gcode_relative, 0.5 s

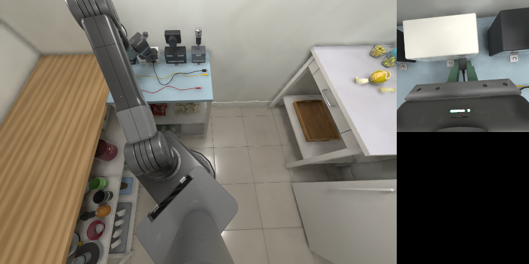R 671 -404 55, 36 -34 -87, -69 -73 0, 17. Base. Camera -129 -41 720, 27 -27 -92, -71 -70 0

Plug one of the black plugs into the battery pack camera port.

G91 G1 X4.0 Y-3.6 Z-0.1 A0.0 B-0.5 C-0.1 S0.0
